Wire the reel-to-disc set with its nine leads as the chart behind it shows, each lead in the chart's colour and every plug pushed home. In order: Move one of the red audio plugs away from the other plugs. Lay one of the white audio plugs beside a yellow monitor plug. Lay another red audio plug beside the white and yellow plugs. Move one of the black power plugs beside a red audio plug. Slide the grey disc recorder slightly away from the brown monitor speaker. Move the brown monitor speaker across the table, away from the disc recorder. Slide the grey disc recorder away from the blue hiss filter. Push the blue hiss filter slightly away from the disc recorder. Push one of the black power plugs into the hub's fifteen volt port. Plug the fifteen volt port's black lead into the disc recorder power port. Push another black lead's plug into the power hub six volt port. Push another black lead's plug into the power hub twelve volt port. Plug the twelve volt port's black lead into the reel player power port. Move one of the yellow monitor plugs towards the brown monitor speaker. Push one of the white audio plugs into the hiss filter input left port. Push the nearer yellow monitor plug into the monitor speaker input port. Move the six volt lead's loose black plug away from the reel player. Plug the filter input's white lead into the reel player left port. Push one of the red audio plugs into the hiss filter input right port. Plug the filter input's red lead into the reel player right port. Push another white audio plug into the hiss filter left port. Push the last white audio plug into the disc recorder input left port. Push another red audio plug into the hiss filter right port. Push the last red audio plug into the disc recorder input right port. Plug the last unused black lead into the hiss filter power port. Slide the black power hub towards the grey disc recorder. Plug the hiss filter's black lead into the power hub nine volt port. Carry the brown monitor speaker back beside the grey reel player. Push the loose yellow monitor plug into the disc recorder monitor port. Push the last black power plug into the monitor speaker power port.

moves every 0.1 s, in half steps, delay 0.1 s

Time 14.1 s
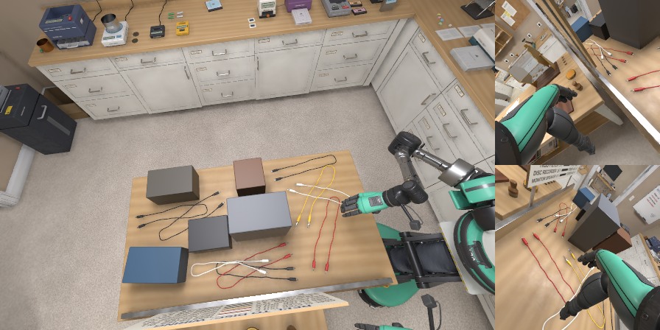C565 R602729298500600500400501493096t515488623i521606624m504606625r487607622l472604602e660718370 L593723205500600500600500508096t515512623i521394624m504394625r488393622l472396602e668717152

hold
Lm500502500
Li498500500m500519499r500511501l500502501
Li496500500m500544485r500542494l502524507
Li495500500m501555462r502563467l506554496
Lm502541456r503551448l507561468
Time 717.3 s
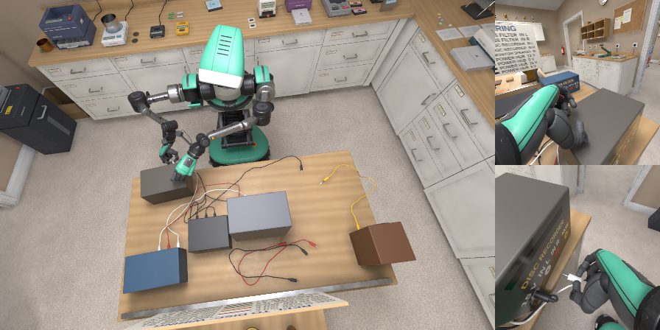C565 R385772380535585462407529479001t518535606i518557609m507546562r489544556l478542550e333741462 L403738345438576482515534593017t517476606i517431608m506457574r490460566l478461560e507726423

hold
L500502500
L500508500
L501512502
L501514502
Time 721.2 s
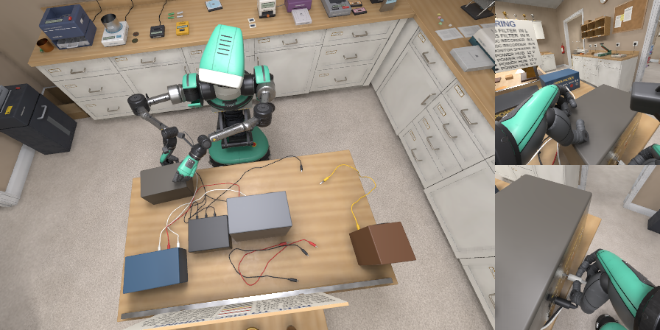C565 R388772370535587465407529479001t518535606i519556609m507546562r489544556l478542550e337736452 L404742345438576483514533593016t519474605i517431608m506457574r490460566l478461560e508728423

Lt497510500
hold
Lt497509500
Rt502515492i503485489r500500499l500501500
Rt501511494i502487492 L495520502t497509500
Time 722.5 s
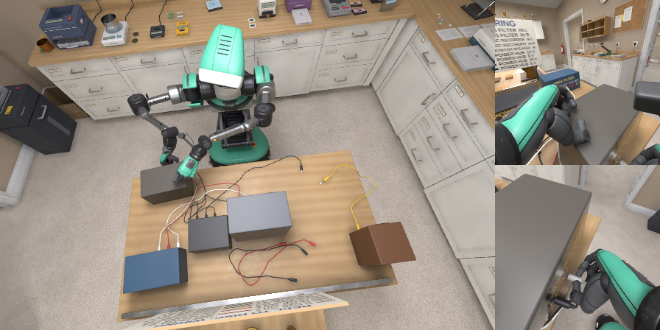C565 R388772370535587465407529479001t518535607i518556609m507546562r490543556l478542550e337736453 L404742345437576483515533593016t522475605i517431608m506457574r490460566l478461560e508729423

Rt501512494i503488492
Lt496509500
R499500498503502501500
R501500497503504501500
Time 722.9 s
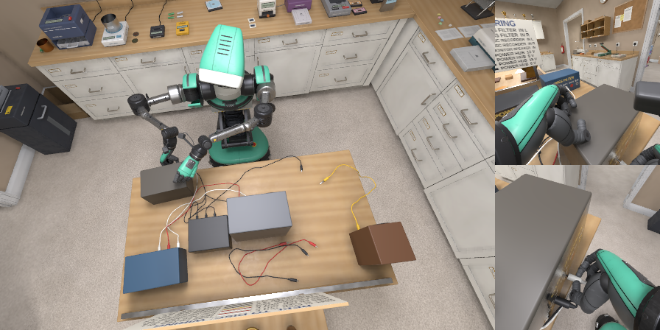C565 R388772370535587465407529479001t518535607i518556609m507546562r490543555l478542550e337736453 L404742345437576483515533593016t522475605i517431608m506457574r490460566l478461560e508729423

R502500495503506501500
R502500490502506499500t501513493i503486491
R504502485502506499500t502516491i504484489r500500501
R505502482500506500500t503518490i504482487
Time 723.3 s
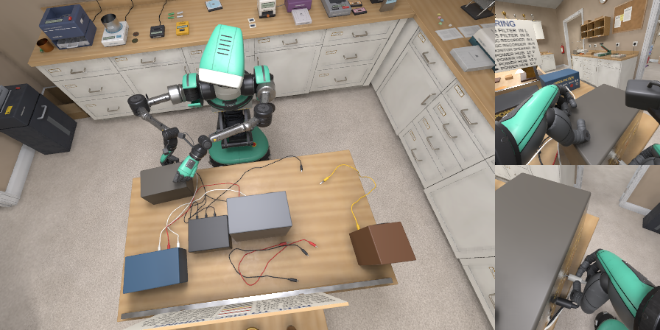C565 R389772370533588465406529484001t516535606i518557609m507546562r490543555l478542550e338735450 L404742345438576483515533593016t521474605i517431608m506457574r490460566l478461560e508729423

R505500482t504520488i505480485
R506500480498504501500t505522486i505478483 L492524501
R506502478497504499500t506524484i506476480
R506502480i506476481
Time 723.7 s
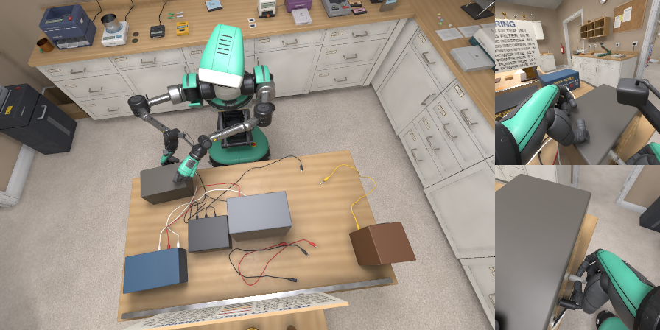C565 R389772368531588464405529488000t515536606i518557609m507546562r490543556l478542550e339735448 L404742345437576483515533593015t521474605i517431608m506457574r490460566l478461560e508729423

R504502485500502500500t506524484 Lt497511501
R504502485500500500500
Lt498511501
hold
R504502485
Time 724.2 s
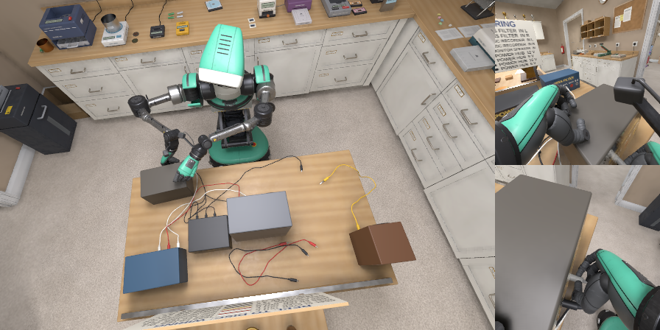C565 R389772368531588464405529488000t515536606i518557609m507546562r490543556l478542550e340735447 L404742345438576483515533593015t521474605i517431608m506457574r490460566l478461560e508729423

hold
hold
hold
hold
hold
hold
L491524500
hold
hold
hold
hold
hold
hold
hold
hold
Lt497511501
hold
hold
hold
hold
hold
hold
hold
hold
hold
hold
hold
hold
hold
hold
Lt496511501
hold
hold
hold
hold
hold
Lt497511501
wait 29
Lt498511501
hold
hold
R500502496500494500500t503514492i503485490 L491514500
R497500503500490500500t500501499i500498499 L492504501t497511501
R498500505t500499500i500501500 L497486503
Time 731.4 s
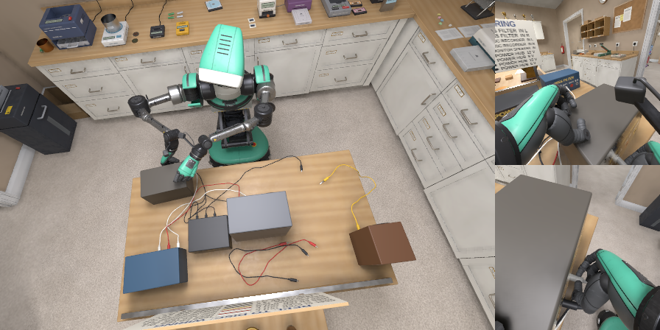C565 R389772368532588464405529487000t515536606i518557609m507546562r490543556l478542550e339735448 L404742345438576483515533593015t522474605i517431608m506457574r490460566l478461560e508729423

Rt499498500i499502500 L509468511498496501500
R501494508i500502500 L539462520498488501500t498503500
R501486517t499497500i499502500 L566466530500482500500t499495500e570466511
R500476524500498500500t500492500i499509499m500499504r500499502l500499501 L589476538504478498500t499493500e589462518
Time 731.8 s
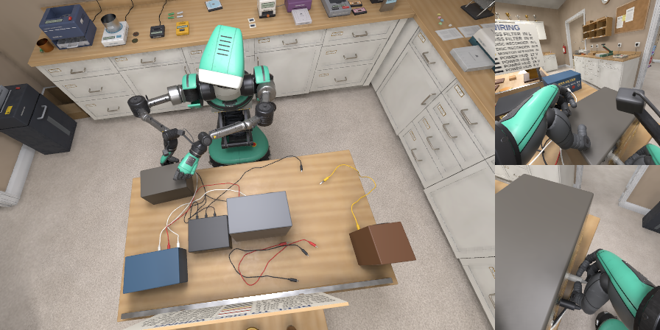C565 R389772369533588465406529484004t515534606i518559609m507546562r490543556l478542550e338735449 L407737347438576481511533594025t519483607i517431608m506457574r490460566l478461560e512726423

R501468528498494501500t502492501i499511498m500498507r500498506l501498505 L598480544505476498500t499493500
R512470523496488502500t502495500i499507498m500499508r500499504l501497505 L600486550505476498500
R530478519497482503500t502499500i500501499m499499507r500498506l501498505 L598490553505480498500
R558488527499478507500i500498500m499500505r500499505l500500503 L597494556505484498500e585486535
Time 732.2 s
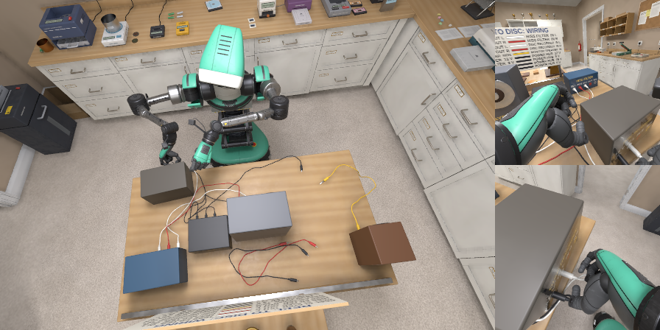C565 R390766374534587465406528479016t516526606i517570607m507544569r490542561l479540554e337735453 L426732356442577472496531595018t517476607i517431608m506457574r490460566l478461560e530720428

R581496541500478511500r500498503l500500503 L595498561507488497500e586486543
R592500551500478511500r500500502 L593498564507490497500e579488546
R591502554500480511500m500500501l500500502 L592502565509490496500
R571500543502486510500 L592498565507490497500
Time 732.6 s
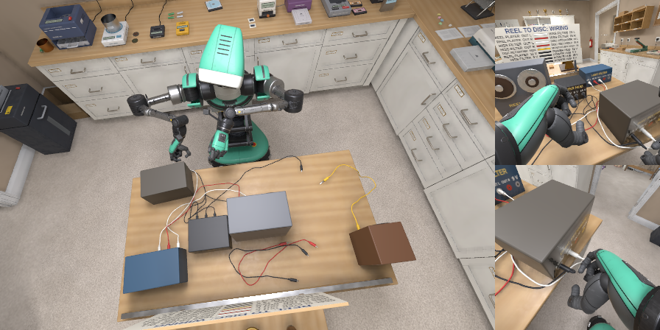C565 R404764382533589470409522465015t517526606i517568608m506544573r490540565l478539558e340732448 L446731368446578469486528595017t517476607i517431608m506457574r490460566l478461560e548717436

R549502531503490507500l501500501e523478472 L592500566507490497500
R524502516e512486488 L592500565507490497500
R509500505500498500500 L590500565507490497500
L590502565507490497500e563514575
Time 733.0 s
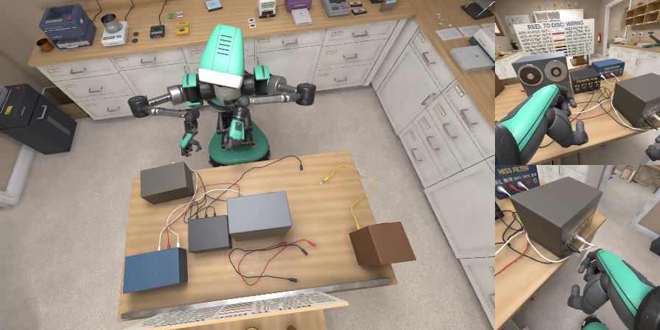C565 R415764389531591473411517458014t517526606i517568608m506543574r490540566l479539559e345727442 L465731382449580468479524595017t517476607i517431608m506457574r490460566l478461560e564719448

L592500565507490497500e563516584
L592498566510490498500
L592498565510490498500
L592500565507490497500
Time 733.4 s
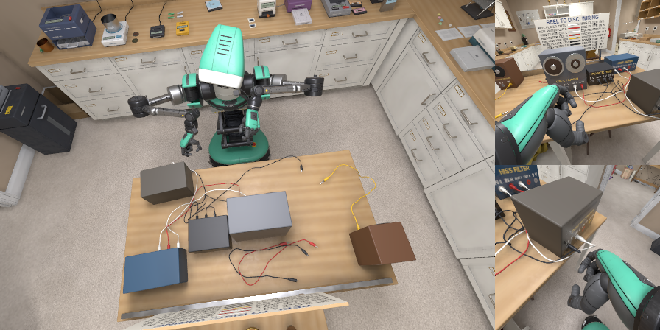C565 R415764389531591473411518458014t517526606i517568608m506543574r490540566l479539559e345727442 L484731395452582468472520594017t517476607i517431608m506457574r490460566l478461560e577723465

L592500565507490497500
L590500565508490499500
L590498565508490499500
L592498565508492499500
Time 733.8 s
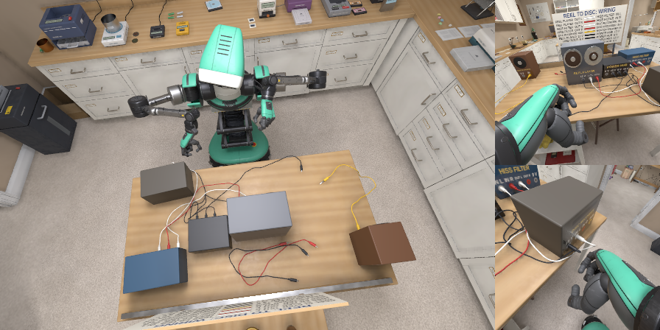C565 R415764389531591473411518458014t517526606i517568608m506543574r490540566l479539559e345727442 L503731409455583468464516592017t517476607i517431608m506457574r490460566l478461560e585732484

L591498563508492499500
L591498563508490499500
L590498565508490499500e489558579
L590496565508490499500e481562567
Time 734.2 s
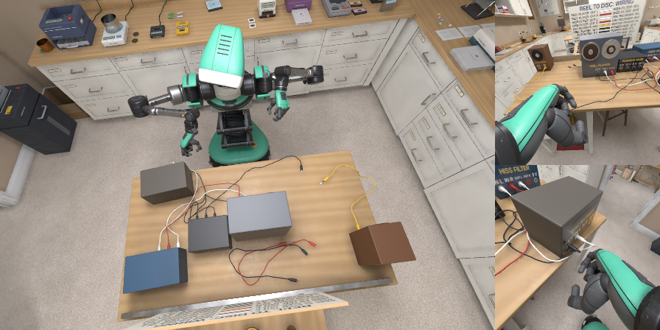C565 R415764389531591473411518458014t517526606i517568608m506543574r490540566l479539559e345727442 L525730424457585468457512589017t517476607i517431608m506457574r490460566l478461560e585747509

L592498565509492500500e480558559
L592498565507492501500e472548567
L590506565507490501500e468544566
L585516563506488499500
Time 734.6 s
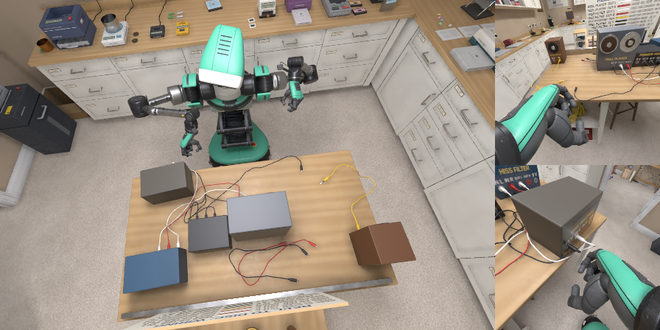C565 R415764389531591473411518458014t517526606i517568608m506543574r490540566l479539559e345727442 L541730436459586469452508587017t517476607i517431608m506457574r490460566l478461560e581756519

L579532561506488499500e452544569
L577542562506486499500e442546576
L576546565505486502500
L575548561505486502500
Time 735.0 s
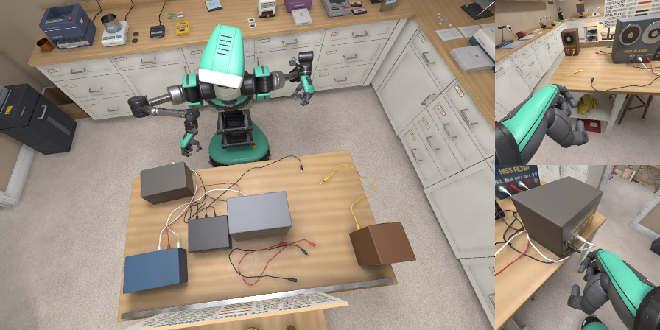C565 R415764389531591473411518458014t517526606i517568608m506543574r490540566l479539559e345727442 L558737449461586468444505582017t517476607i517431608m506457574r490460566l478461560e571766534

L571544556504486500500
L554536544504488500500
L536524532503492501500e474520511
L518512516
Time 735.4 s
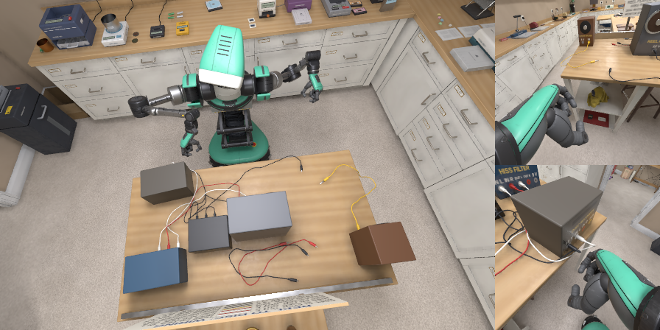C565 R415764389531591473411518458014t517526606i517568608m506543574r490540566l479539559e345727442 L573746461463587467436502577017t517476607i517431608m506457574r490460566l478461560e560774543

hold
hold
hold
hold
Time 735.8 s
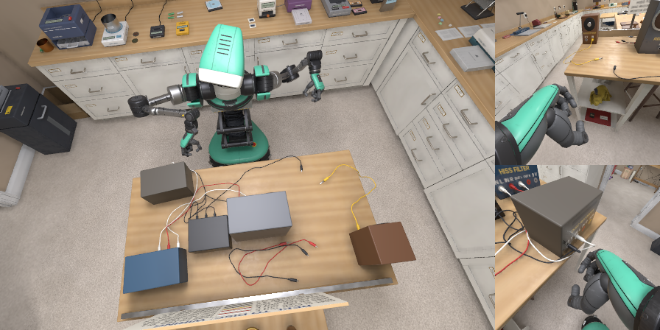C565 R415764389531591473411518458014t517526606i517568608m506543574r490540566l479539559e345727442 L575748463463587467435501576017t517476607i517431608m506457574r490460566l478461560e558775543

hold
hold
hold
L498498501
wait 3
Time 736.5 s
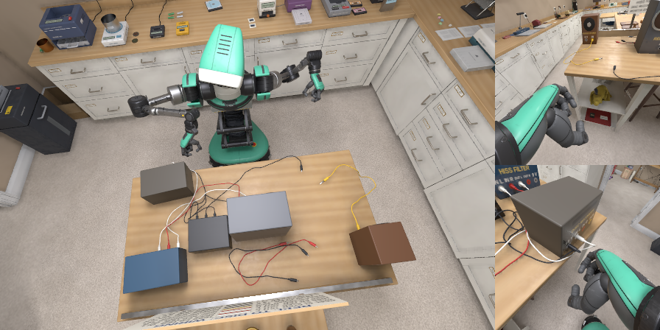C565 R415764389531591473411518458014t517526606i517568608m506543574r490540566l479539559e345727442 L575748463463587467435501576017t517476607i517431608m506457574r490460566l478461560e558775543

B501502500
B504507500
B508515500
B512523500
B517530500
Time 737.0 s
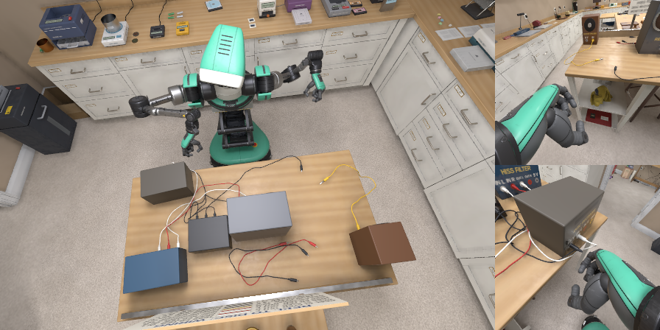C565 R418764388531591473411518458014t517526606i517568608m506543574r490540566l479539559e348727441 L577747462463587467435501576017t517476607i517431608m506457574r490460566l478461560e561775542

B521537500
B524544500
B527550500
L504502500 B530555500
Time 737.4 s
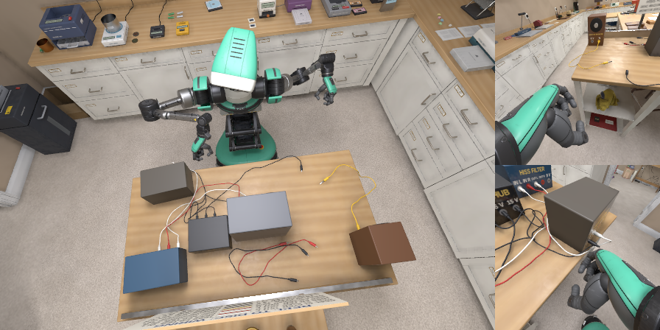C565 R434765381531591473411518458014t517526606i517568608m506543574r490540566l479539559e364727434 L593747455463587467435501576017t517476607i517431608m506457574r490460566l478461560e577775535

B532559500
B534561500
B535563500
R500500500 B535564500
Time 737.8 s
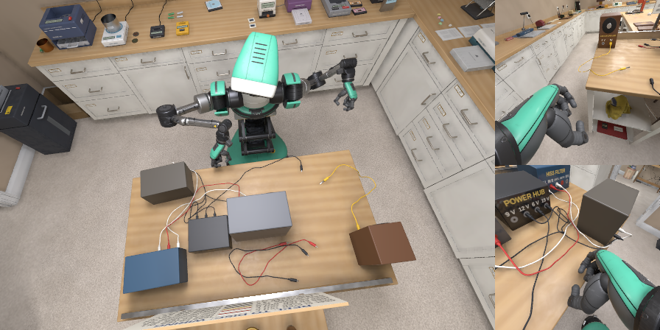C565 R459764371531591473411518458014t517526606i517568608m506543574r490540566l479539559e389727423 L619748445463587467435501576017t517476607i517431608m506457574r490460566l478461560e602775525

B535564500
B534562500
B533559500
B531556500
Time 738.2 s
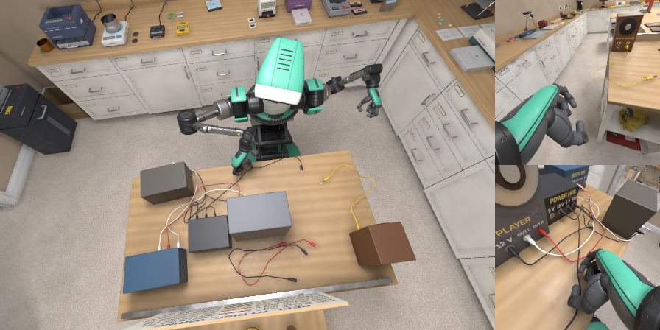C565 R488764359531591473411518458014t517526606i517568608m506543574r490540566l479539559e417727412 L647748433463587467435501576017t517476607i517431608m506457574r490460566l478461560e630775513

B528552500
B525546500
B522540500
B519533500
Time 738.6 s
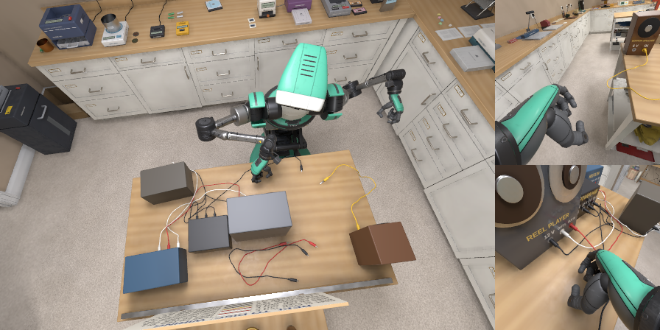C565 R511765349531591473411518458014t517526606i517568608m506543574r490540566l479539559e440727402 L670748423463587467435501576017t517476607i517431608m506457574r490460566l478461560e653775503

B514526500
B510518500
B505510500
hold
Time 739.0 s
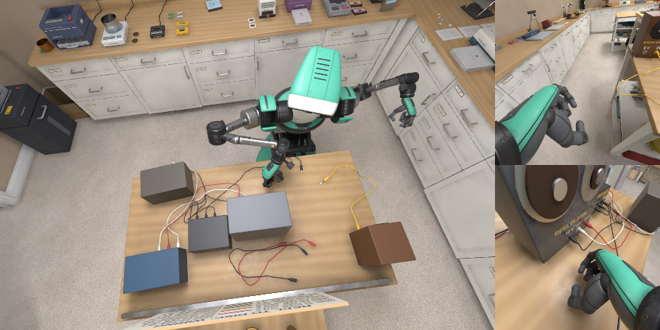C565 R523765344531591473411518458014t517526606i517568608m506543574r490540566l479539559e452727397 L682748418463587467435501576017t517476607i517431608m506457574r490460566l478461560e665775498

hold
hold
hold
hold
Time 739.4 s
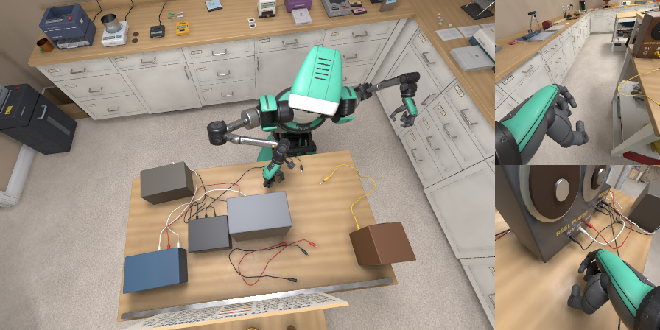C565 R523764344531591473411518458014t517526606i517568608m506543574r490540566l479539559e453727397 L682747418463587467435501576017t517476607i517431608m506457574r490460566l478461560e666775498

R514502492500498500500
R527504482498496501500
R551508467498494501500
R570510456496492502500
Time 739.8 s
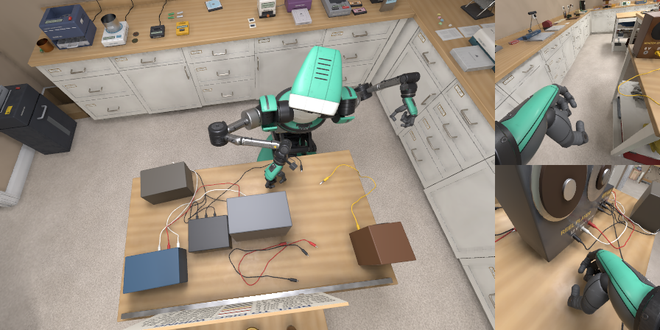C565 R526765342531591473412517456014t517526606i517568608m506543574r490540566l479539559e455726394 L682748418463587467435501576017t517476607i517431608m506457574r490460566l478461560e666775498

R582512449496492502500
R585514445494492501500e573486442
R587514444494490501500e572486449
R585512445494488501500e573494453
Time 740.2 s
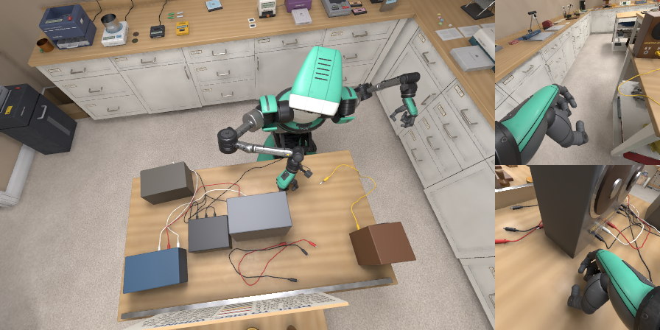C565 R542768332531591473414515451014t517526606i517568608m506543574r490540566l479539559e468723382 L683748418463587467435501576017t517476607i517431608m506457574r490460566l478461560e666775498

R576510440494488501500e568498461
R562510433494486501500e559504470
R537504420495482502500e538504481
R513500409493480503500
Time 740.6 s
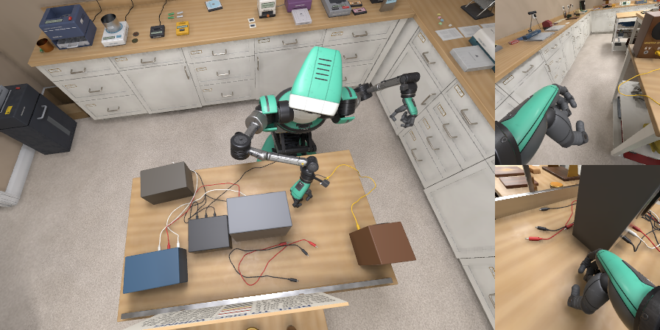C565 R558770319533590473418512443014t517526606i517568608m506543574r490540566l479539559e482723373 L683748418463587467435501576017t517476607i517431608m506457574r490460566l478461560e666775498

R496496401493478503500
R490496397493476503500
R487494395491474504500e512510493
R488496398491476504500e519512489
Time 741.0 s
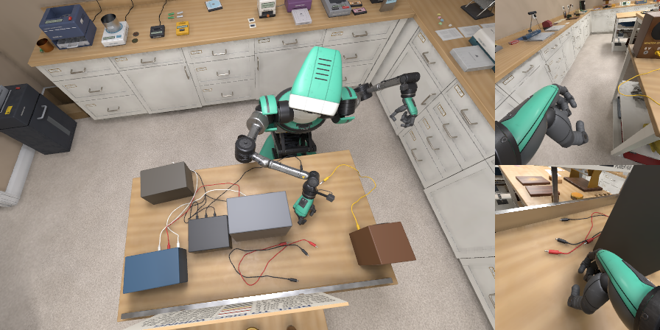C565 R559770297535591475430508429014t517526606i517568608m506543574r490540566l479539559e487726370 L683748418463587467435501576017t517476607i517431608m506457574r490460566l478461560e666775498

R490498408491478504500e523516488
R495510424493482503500e525520487
R499510448494490501500e518512492
R501514473496496500500
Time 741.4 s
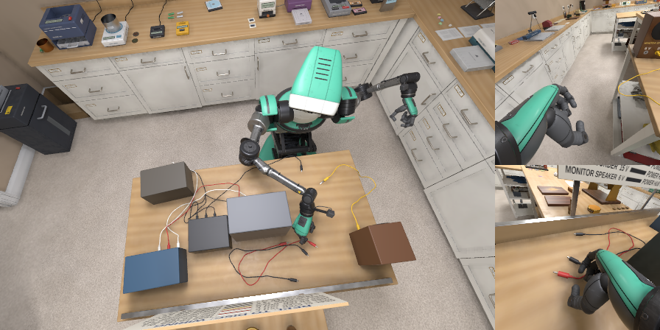C565 R558771280536591477440503420014t517526606i517568608m506543574r490540566l479539559e492728369 L683748418463587467435501576017t517476607i517431608m506457574r490460566l478461560e666775498

hold
R498500496
hold
R500500500
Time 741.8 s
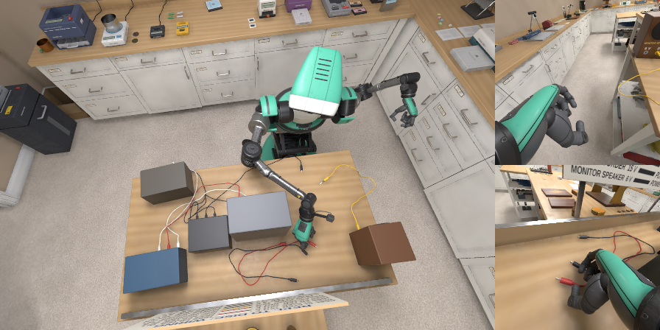C565 R558773277536590476442501419014t517526606i517568608m506543574r490540566l479539559e493730368 L683748418463587467435501576017t517476607i517431608m506457574r490460566l478461560e666775498

hold
R505506498
R508512494500498500500
R511522491
